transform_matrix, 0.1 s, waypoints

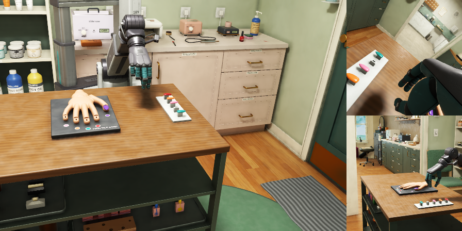R 611 -195 93, 7 -2 -100, 93 -36 8, 22, tips 15 29 122, 24 66 123, 6 66 123, -8 31 78, -18 32 70. Camera 1547 -851 524, -68 59 -44, 63 78 6
matrix: 0.360 0.930 0.073 0.611 0.933 -0.360 -0.023 -0.195 0.005 0.076 -0.997 0.093; gripper: 0.022; thumb: 0.015 0.029 0.122; index: 0.024 0.066 0.123; middle: 0.006 0.066 0.123; ring: -0.008 0.031 0.078; little: -0.018 0.032 0.070

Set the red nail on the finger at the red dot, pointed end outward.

matrix: 0.363 0.931 0.032 0.608 0.932 -0.363 -0.003 -0.112 0.009 0.031 -0.999 0.070; index: 0.024 0.067 0.123; little: -0.018 0.033 0.070
